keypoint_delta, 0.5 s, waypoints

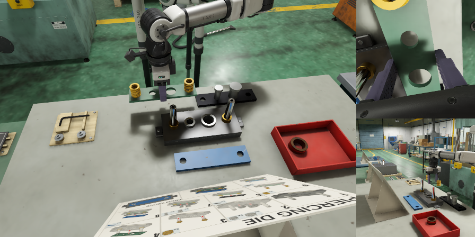R -55 478 496, 0 100 0, -14 0 99, 56. Base. Camera 568, 0 78 62, 100 1 0

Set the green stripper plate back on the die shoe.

R564429453498500511501500491 B500500500
